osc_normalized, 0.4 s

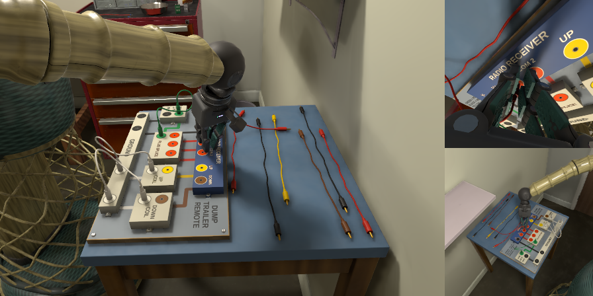R 648 -68 59, -26 28 -93, -73 -69 -1, 10. Camera 850 -690 493, -21 79 -58, 97 23 -3

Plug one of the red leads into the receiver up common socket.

[-0.004, -0.004, 0.001, -0.008, 0.000, 0.001, 0.56]
